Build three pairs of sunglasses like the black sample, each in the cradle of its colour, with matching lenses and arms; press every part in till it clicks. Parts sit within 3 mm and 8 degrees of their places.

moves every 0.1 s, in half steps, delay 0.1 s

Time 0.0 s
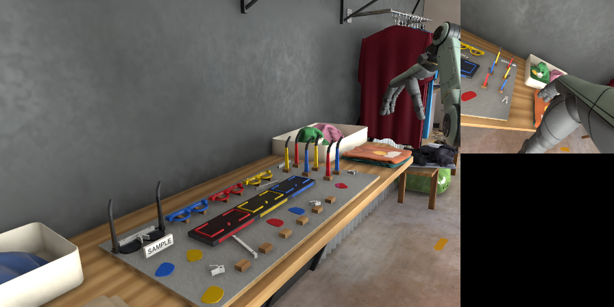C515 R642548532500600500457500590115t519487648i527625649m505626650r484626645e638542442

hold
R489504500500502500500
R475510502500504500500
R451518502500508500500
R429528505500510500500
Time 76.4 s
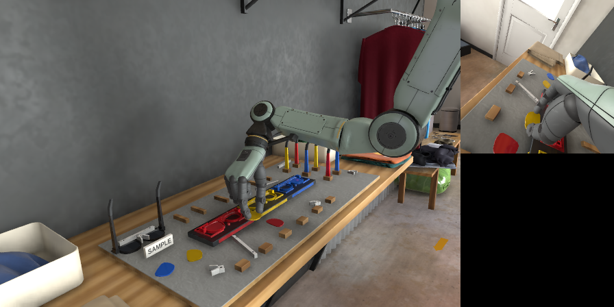C515 R513594457510599488428498430015t520532649i521578651m508554578r487551569e591542432

R541496617502510499500
R539496614502510499500
R536496604501508497500
R530496585501506497500
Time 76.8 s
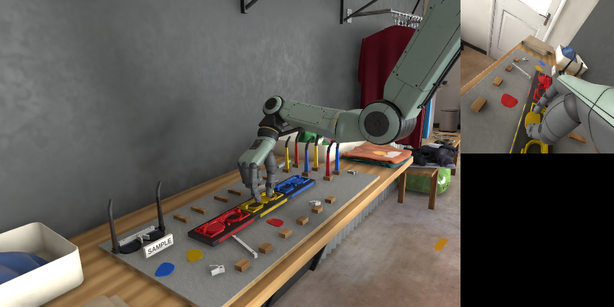C515 R521593482508599487423498436015t520532649i521578651m508554578r487551569e590538444

R519496557502504499500
R510498530
R504498511
R501500502
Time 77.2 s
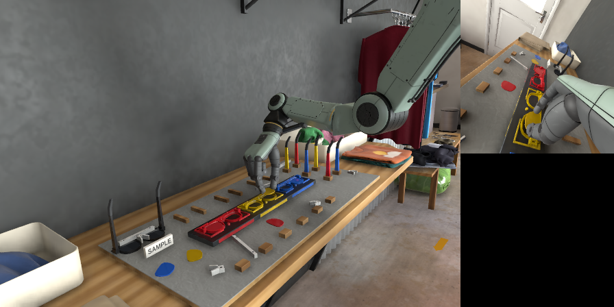C515 R525592493508599487422498438015t520532649i521578651m508554578r487551569e590534453

R500500500502502499500
hold
hold
R499510498500498500500t500508498i501491497m500500499
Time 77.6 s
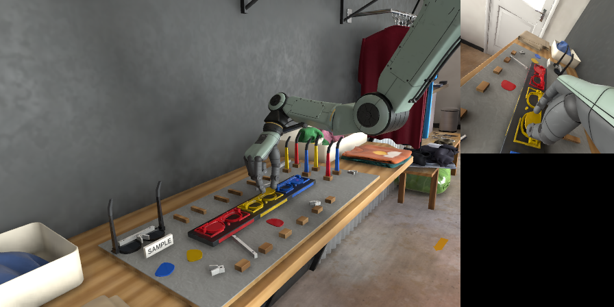C515 R525592493509599488421499439015t520532649i521578651m508554578r487551569e590534453

R499520498r500501499
R499518498500498500500m500500498
R500510500t501509498
R498504501
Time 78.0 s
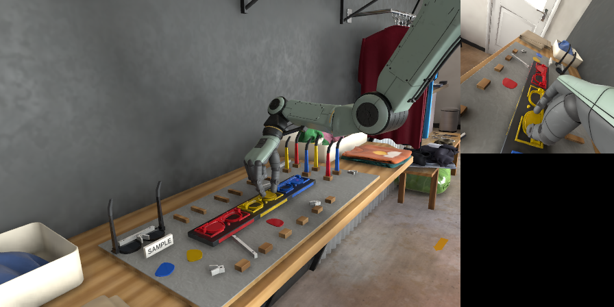C515 R525596493509599488422499437015t519531649i521577650m508554577r487551568e590534453

Ri501492498
R500500500t501507499i501495499m500500502r500499502
Rt500503499i500500499m500500505r500497507
Rt500500499i499503500m500497509r500497509
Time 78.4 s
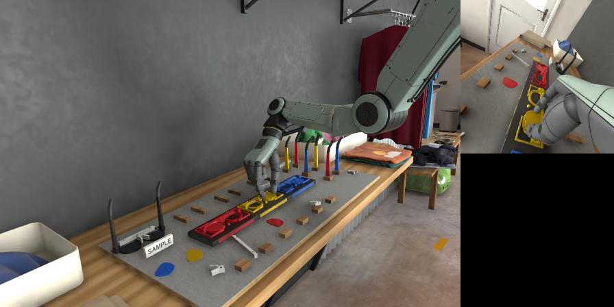C515 R525596493509599488422499437015t519532649i521577650m508554577r487551569e589534453

Rt500499500i499503500m500499510r500499507
Ri500503500r500500505
Rt500501500i500498500m499501505
Rt500505500i500495500
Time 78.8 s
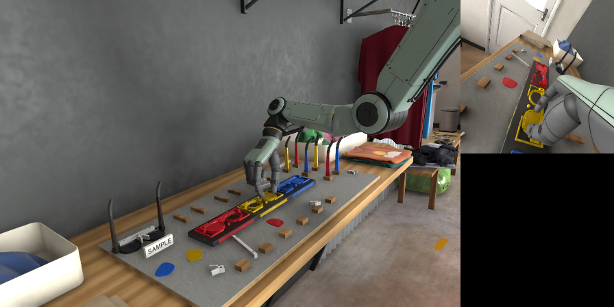C515 R525596493509599488422499437017t519531649i520581650m508552588r487549579e589534453

Ri500495500m500500501
Rt500505500i501494500
Rt500504500i501495500
Rt500504500i501495500
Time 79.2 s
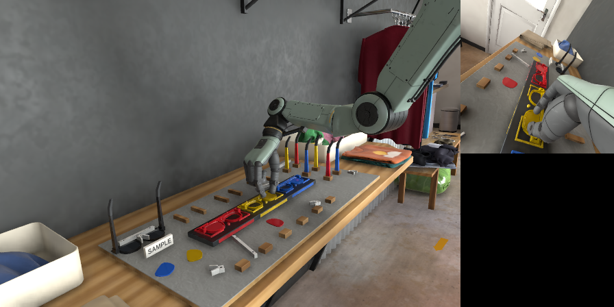C515 R525596493509599488422499437008t519537649i521575650m508552590r487548579e589534453

Rt500504500i500495500
Rt500504500i500495500
Rt500504500
Rt500500499
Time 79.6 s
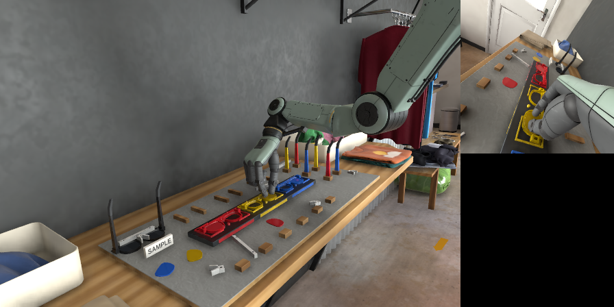C515 R525596493509599488422499437000t520542649i522569650m508552590r487548579e589534453

Rt500504499i501495499m500500499r500500499
Rt500501500i500499500m499500500r500500501
Rt500499501i500499500
Rt500503500i500497499m500500499r500500499
Rt500502500i500502500m501500500r499500500
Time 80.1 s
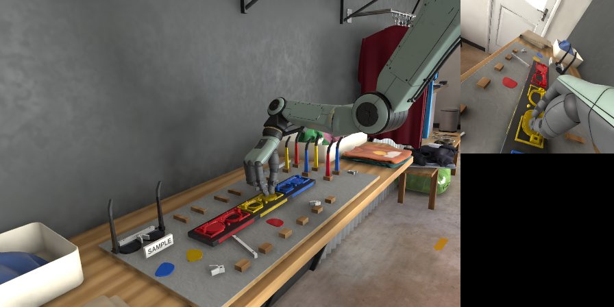C515 R525596493509599488422499437000t520544648i522566650m507552589r487548580e589534453

Rr499500500
Rm500500501r500500501
hold
hold
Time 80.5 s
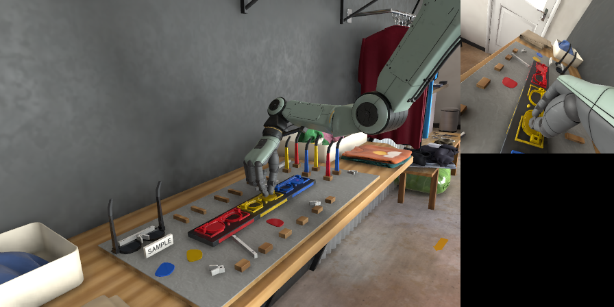C515 R525596493509599488422499437000t520545648i522568650m508552590r486548580e589534453

hold
R500500500503500501500
hold
R501500497501500502500
R501506497
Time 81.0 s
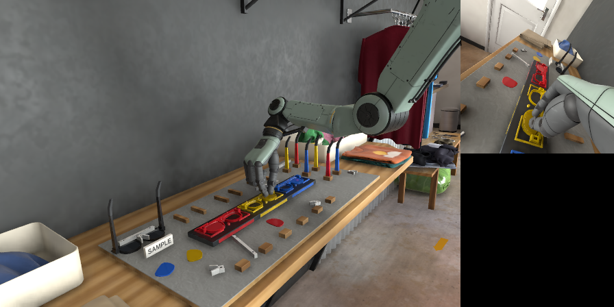C515 R525596493508599489422499437000t520545648i522568650m508552590r486548580e590534452

R502512499
R502516499
R503522497
R503528497t499499500
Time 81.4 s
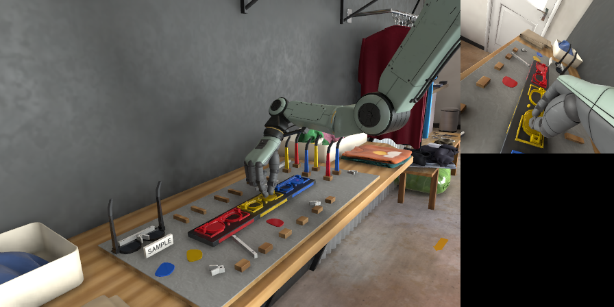C515 R525596493507599489422499437000t520546648i522568650m508552590r486548580e590534452

R505534496
Rt499499501
Rt500501500i500498499r500500499
Rt501505499i501494498m500500497r500500497
Rt500506498i501493498m500499496r500500496
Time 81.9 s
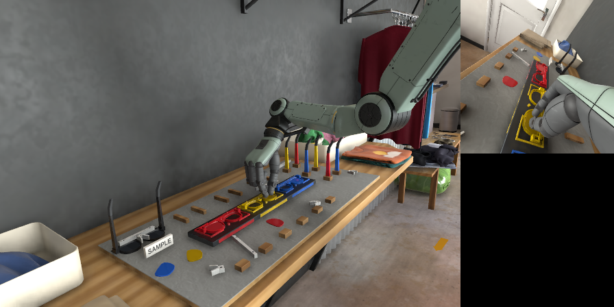C515 R525597493507599490422499438000t520546648i522568650m508552590r486548580e590534452

Rr500500496
Rm500500496r500500497
R500528494t500504499m500500497r500500497
R498516494t500501500i500500499m500500499r500500499
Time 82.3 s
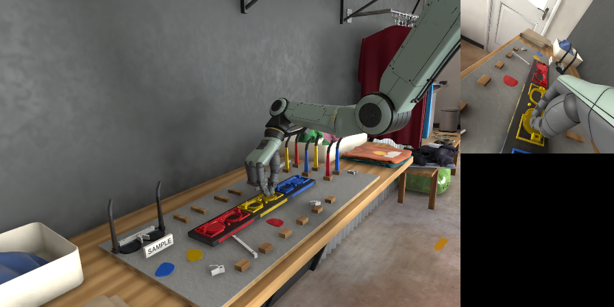C515 R526597493507599490422499438000t520548647i522564649m508552585r487549575e590534452

R499502496t500495501i499506501m500500503r500500503
R498490494t500492501i499510501m500499504r500500506
R499480487t500494501i499506501m500500503
R502478467500498500500t500494501i499505501m500500503
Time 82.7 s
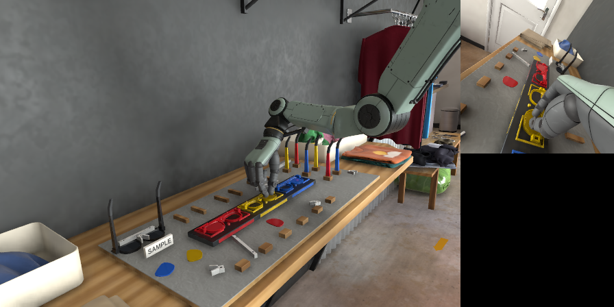C515 R525596493508599489422499437000t520544648i522569649m508551586r487548577e590535452

R506488439500494500500t500494500i499506500m500501502
R507498411497492499500i499505500
R507502394497492499500
R506504392499492498500
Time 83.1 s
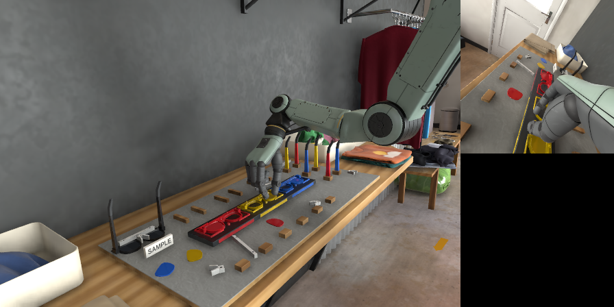C515 R526593480509599489424499435009t519536649i521576650m508552589r487549579e594539443

R506506403497494499500
R507512432497496499500
R504516462
R500512485498498501500
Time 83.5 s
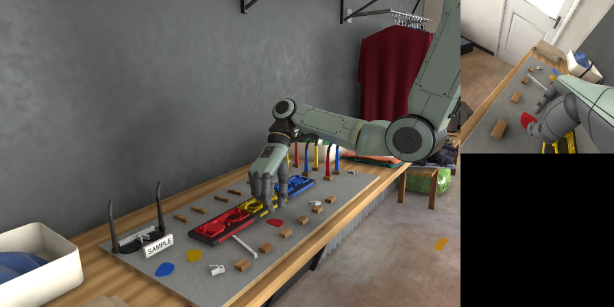C515 R528595460510599490428500431010t520535648i521577650m508552589r486549579e600544429

hold
hold
hold
R500514500
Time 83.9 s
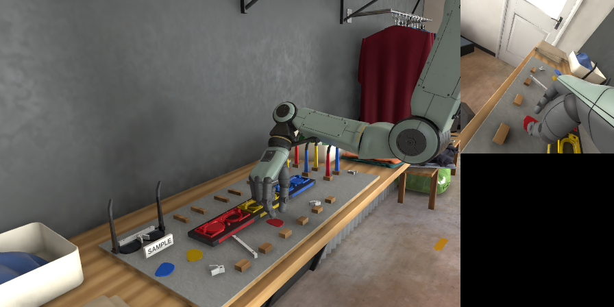C515 R528596458510599489428499430010t520535648i521577650m508552589r486549579e601545428

R501528502500502500500
R501528502
R502522499
R502512499
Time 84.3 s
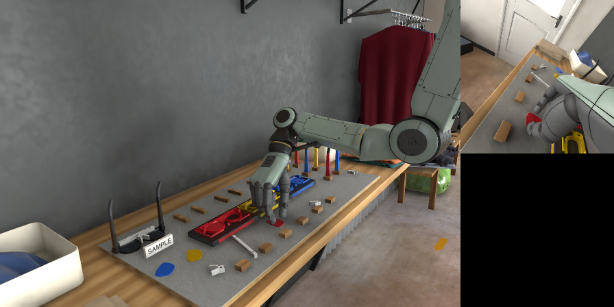C515 R528600458510599489428499431010t520535648i521577650m508552589r486549579e601545428

hold
hold
Rt500501500i500499500
Rt500504500i501496500
hold
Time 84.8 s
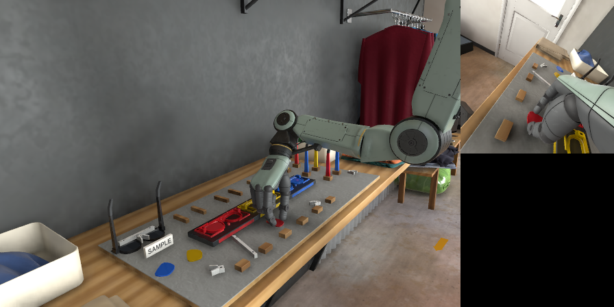C515 R528602458510599489428500431010t520536648i521576650m508552589r486549579e601545428

Rt500504500i501496500
Rt500504500i500495500
Rt500504500i500496500
Rt500501500i500499500
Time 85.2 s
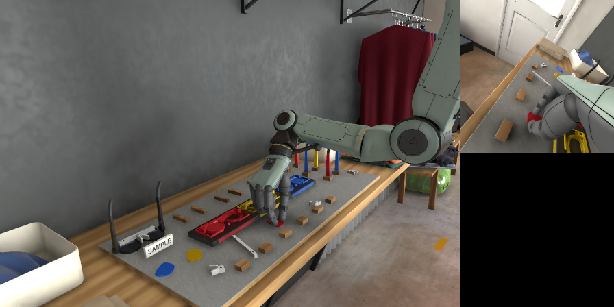C515 R528602458510599489428499431004t520539649i521572651m508552589r486549579e601545428

Rt500504498i500496498m500500498r500500499
R500502500t500506498i501494498m500500496r500500496
R500494500
R500486500m500500496r500500496
R500476500m500500496r500500497
R500470500m500500496r500500497
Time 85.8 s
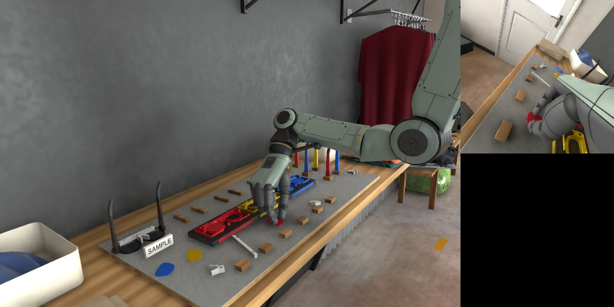C515 R528600458510599489428499431005t519539649i522572650m508552585r487549575e601545428

R500478500m500500496r500501497
hold
Rm500501497r500501497
hold
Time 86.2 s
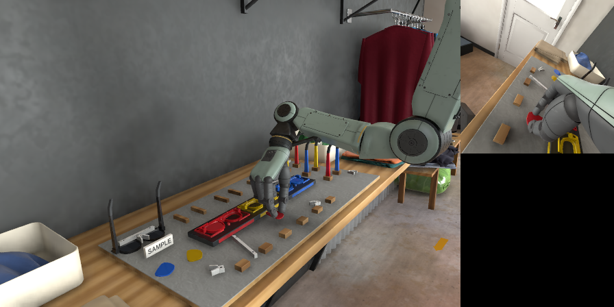C515 R528596458510599489428499431005t519539649i522572650m508553580r486550571e601545428

R498498501
R494490502500506500500
R488482503500516500500
R475482502500536500500
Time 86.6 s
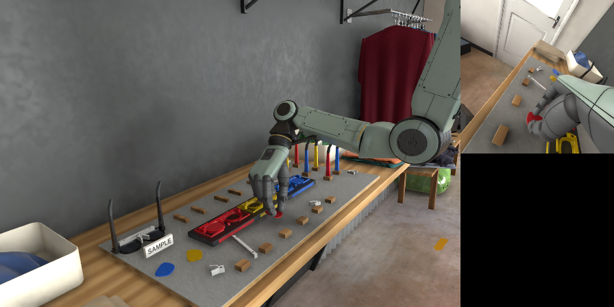C515 R527594458509599489425499434005t519539649i522572650m508554578r486550569e601545428

R462488502500554500500
R456494503500564500500
R450498505500570500500
R450500505501572502500
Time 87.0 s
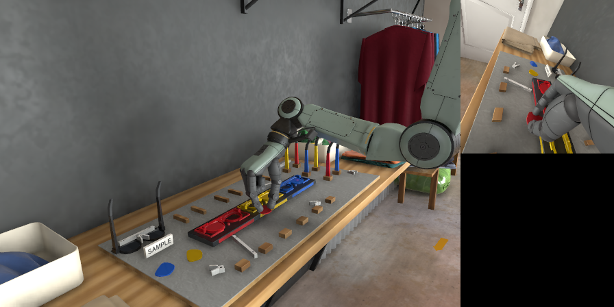C515 R520592459506599486407500463005t519539649i522572650m508554578r486550569e605546424

R452500504501568502500
R456500503501564502500
R458500502501560502500
R458498502503556501500
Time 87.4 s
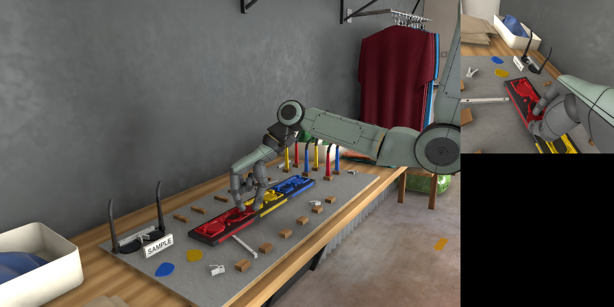C515 R508592460498599484402501519005t519539649i522572650m508554578r486550569e609547418

R461500501503554501500
R464500502503552501500
R470500501503542501500
R477498501501530502500
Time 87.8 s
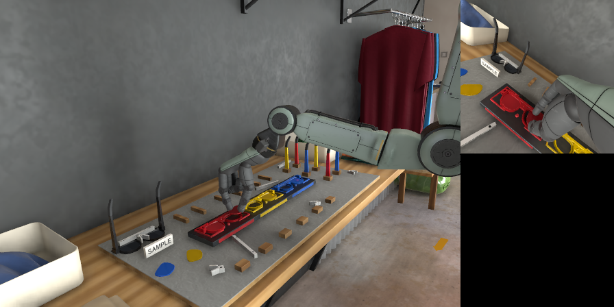C515 R499592460492599487417501556005t519539649i522572650m508554578r486550569e608547416

R487500501501516502500
hold
hold
R502512499
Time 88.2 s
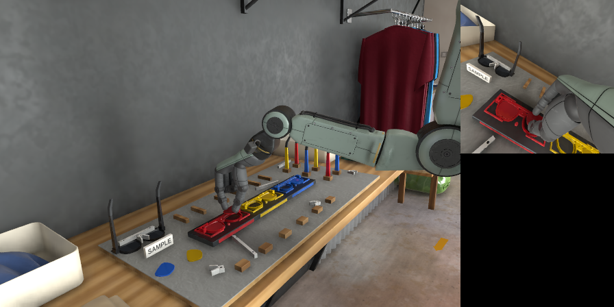C515 R497592460490599488423500564005t519539649i522572650m508554578r486550569e607547416

R501522497t501507498i501493498m500500499r500501499
R499520498m500500498
R500512500r500501499
Rr500501499
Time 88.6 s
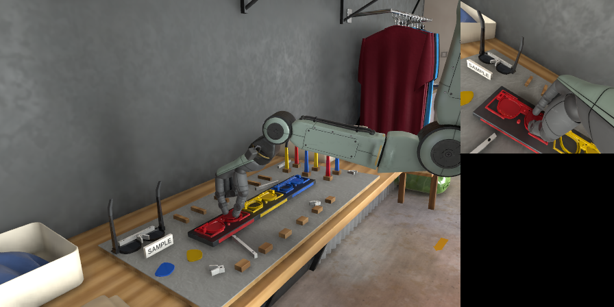C515 R497596460490599489423500564005t519539648i522572650m508554577r486551568e607547415

hold
Rt501505499i500495498m500500502r500499502
Rt501501500i500498500m500499513r500497512
Rt501505499i501495499m500499511r500497510
Rt501508498i501492498m500500503r500500502
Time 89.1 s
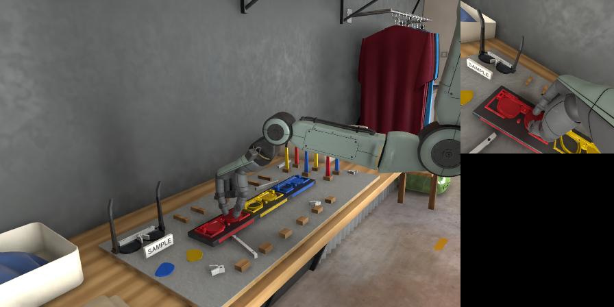C515 R497596460490599489423499564005t519539649i521572650m508553581r487550572e607547415

Rm500500496r500500496
R501500502501500497500
R503500503m500500496r500501497
R504500505502500499500m500500496r500501497
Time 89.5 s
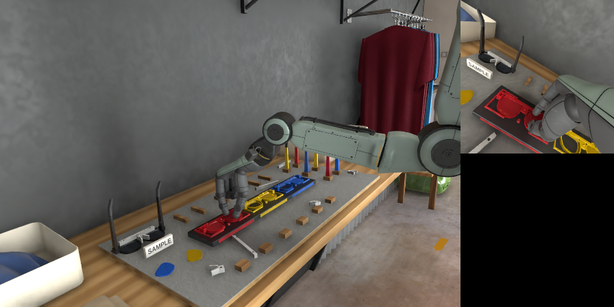C515 R497596460491599489423500564005t520539649i521572650m508552583r487549574e607547415

R503506503502500499500r500501497
R503510501m500500496r500501497
R504516499
R504522499m500501497r500501498
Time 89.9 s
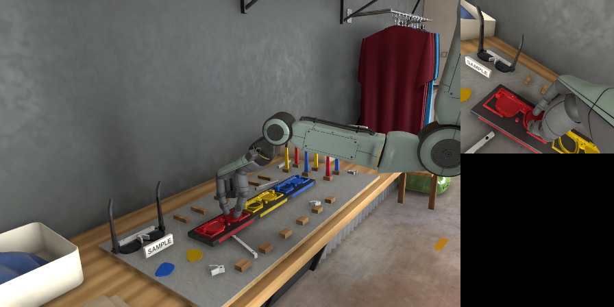C515 R498596461491599490423499564004t520539649i521572650m508553579r486550570e607547415

R506528498
R506534498
hold
hold
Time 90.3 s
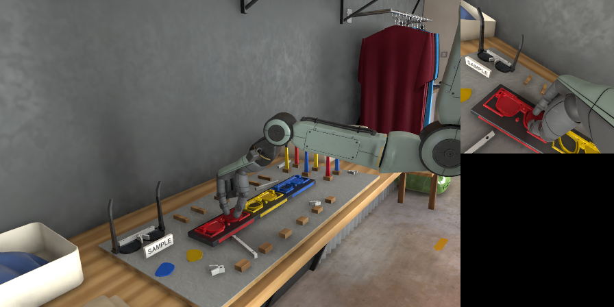C515 R498596461490599490423499564005t520539648i521573651m508553576r486551568e607547415

hold
R504526499
R502516499
R500506500
R500498500r500501499
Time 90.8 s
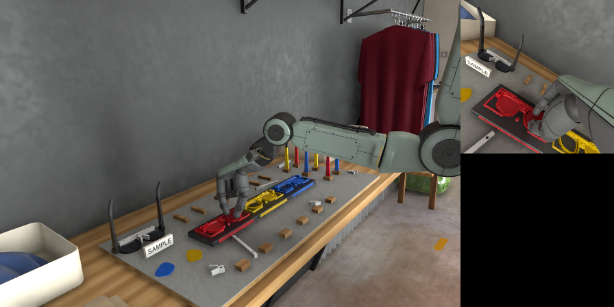C515 R498596461491599490423499564005t520539648i521573651m508553576r486551568e607547415

R500496500t500505499i501495498m500500502r500500502
Rt499500500i500501499m500499505r500497507
Rt499497500i499505500m499499511r500499508
Rt500496500i499505500m500499507r500499507
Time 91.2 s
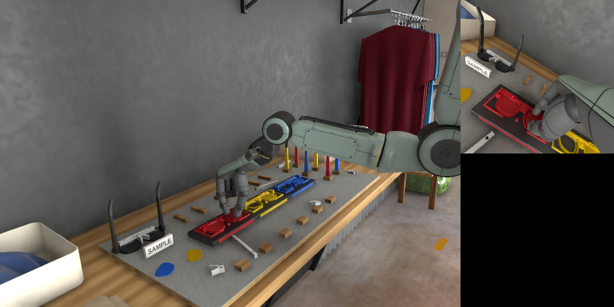C515 R498596461491599490423500564005t520539649i522572650m508553577r486551569e607547415

Rr500499506
Rm500500503
R500494500
R500488500t500498500i500502500
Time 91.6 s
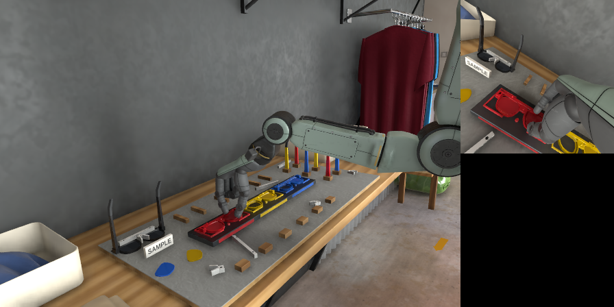C515 R498596461491599490423500564011t520535649i521577650m508552586r487548579e607547415

R500482500t500495500i499505500m500501502
R500480500t500492500i499508500
hold
R500496500
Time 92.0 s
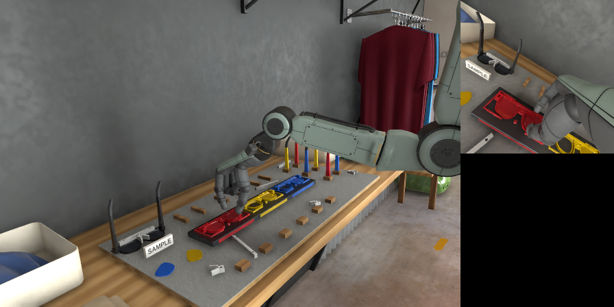C515 R498592461491599490423500564018t520530649i520582650m508553589r487548580e607547415

hold
hold
hold
R501500502500490500500i500499500
R499500503500476500500
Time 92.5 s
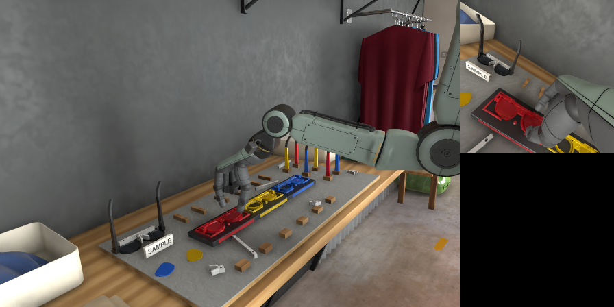C515 R498592461491599490423500564023t520527649i520586650m508553589r487548580e607547416

R499502503500462500500
R498502501500450500500
R501500502498444501500
R501500502498440501500
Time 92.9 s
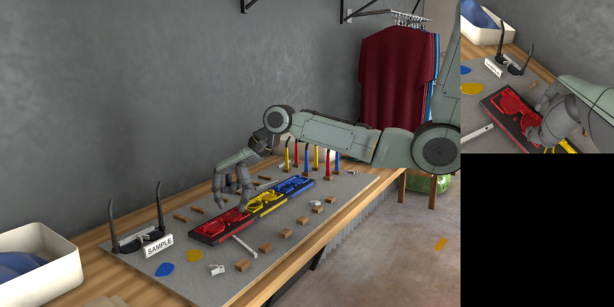C515 R498592461495599488409500541023t520527649i520585650m508553589r487548580e605547418

R498500501498440501500
R498502501498436501500
R498502501499432498500
R498502501499430498500
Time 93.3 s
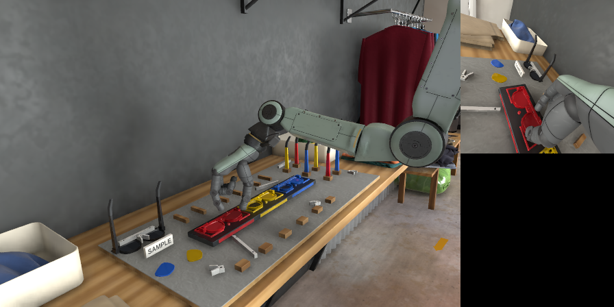C515 R498592461500599486400499495023t520527649i520585650m508553589r487548580e597545426

R498502501497430499500
R500500500497440499500
R500500500500458500500
R500500500500476500500
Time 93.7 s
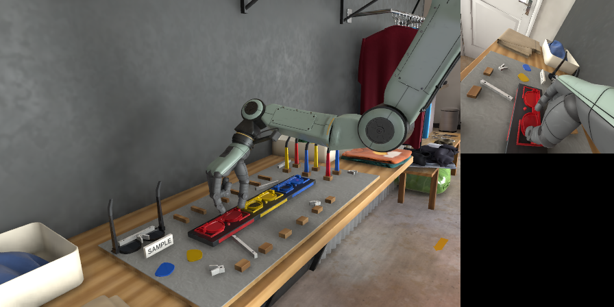C515 R498593461507599487415499447023t520527649i520585650m508553589r487548580e585538436

hold
R502500499499498498500
hold
hold
